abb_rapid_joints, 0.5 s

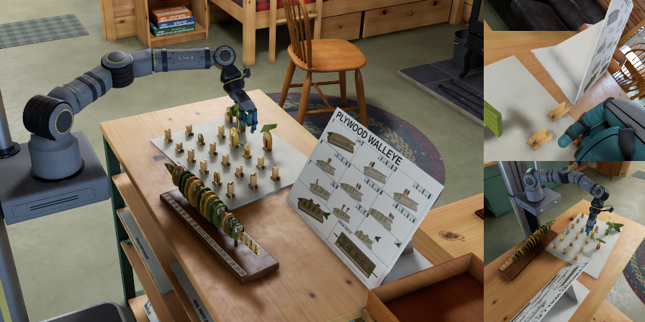R joints -36 80 -82 55 43 74 69, 622 -37 119, 0 0 -100, 15 -99 0, 23, tips 13 14 104, 13 64 105, 6 36 62. Torso joints 581. Base. Camera -118 -1549 1059, 36 76 -53, 90 -43 0
MoveAbsJ [-36.4,79.7,-81.5,54.7,42.8,73.9,69.1], vmax, fine, tool0;
g_MoveTo 23.1;
Set_thumb [12.7,14.4,104.3];
Set_index [13.0,63.9,105.3];
Set_middle [5.6,36.3,61.8];
Set_torso [581.0];
Set_base [0.0,0.0,0.0];

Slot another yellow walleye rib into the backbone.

MoveAbsJ [-36.7,82.9,-81.5,55.7,45.2,71.8,69.6], vmax, fine, tool0;
g_MoveTo 23.4;
Set_thumb [12.8,14.3,104.4];
Set_index [13.0,64.1,105.4];
Set_middle [5.6,36.3,61.9];
